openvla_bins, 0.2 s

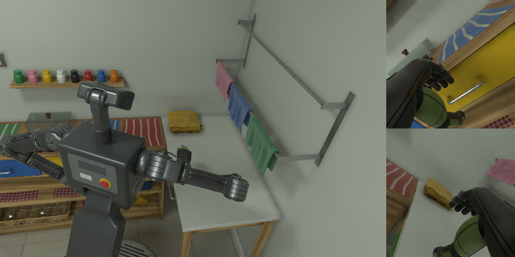R -73 166 1544, -10 30 95, 1 -95 30, 78, tips 15 1 124, 21 93 125, 4 93 125, -13 94 122, -28 95 107. L -666 231 1646, -18 42 89, 12 91 -41, 54, tips 15 -12 124, 21 -81 125, 4 -81 126, -12 -82 122, -27 -84 110. Base. Camera 1383, 10 -79 -60

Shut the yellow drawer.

128 128 128 128 128 128 229 128 125 128 128 130 128 128 130 128 128 130 128 128 130 127 133 129 107 128 128 128 175 128 132 128 128 124 128 128 124 128 128 124 128 128 125 128 128 128 128
